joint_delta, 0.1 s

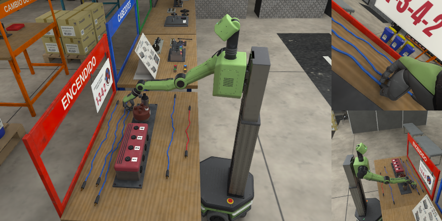R joints 53 -8 34 -49 -9, 738 -46 19, 2 -1 -100, 97 24 2, 9, tips 16 30 125, 29 53 125, 4 55 125, -12 52 121. Torso joints 692. Base. Camera 69 1410 1149, 21 -78 -59, -97 -23 -3

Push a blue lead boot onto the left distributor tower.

R490498573438503491t503536485i491484492m500490495r501496498 B500500500
